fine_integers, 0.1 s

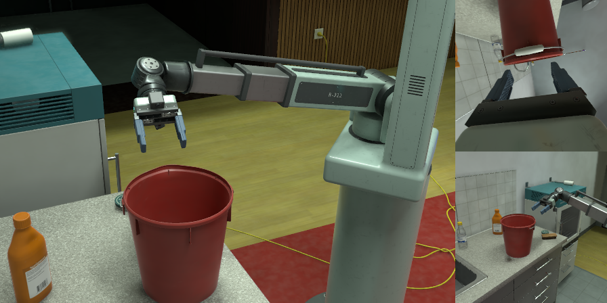R 402 690 258, -59 71 -40, -77 -64 0, 78. Camera -193 1698 863, 35 -81 -47, -91 -41 2
40244,69002,25829,-20766,9766,13693,7810

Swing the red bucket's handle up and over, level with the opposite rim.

41254,67722,27425,-21523,10061,12811,9381
